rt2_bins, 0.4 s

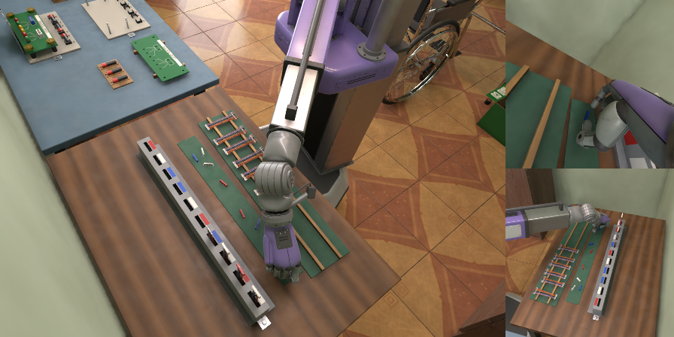R 466 604 814, 0 4 -100, 21 98 4, 11, tips 17 27 104, 17 69 105, 6 36 86, -8 31 78, -18 32 70. Base. Camera 703 803 1593, -30 -50 -81, -90 43 7

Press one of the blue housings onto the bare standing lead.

0 128 127 123 128 128 128 226 128 128 128 128 128 128 128 128 128 128 128 128 128 128 128 128 128 128
